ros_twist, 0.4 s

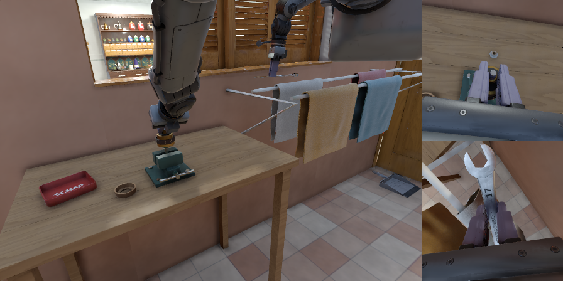R 340 -410 257, 12 7 -99, 50 -87 0, 18. L 509 228 162, 65 -49 -58, -60 -80 0, 17. Base. Camera 65 742 370, 45 -82 -36, -88 -46 -4

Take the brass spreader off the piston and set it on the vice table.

right_twist: {linear: {x: 0.000, y: 0.000, z: 0.000}, angular: {x: 0.00, y: 0.00, z: 0.00}}
right_gripper: {position: 0.008}
left_twist: {linear: {x: 0.001, y: 0.000, z: 0.031}, angular: {x: 0.00, y: 0.00, z: 0.00}}
left_gripper: {position: 0.007}
cmd_vel: {linear: {x: 0.000, y: 0.000}, angular: {z: 0.000}}
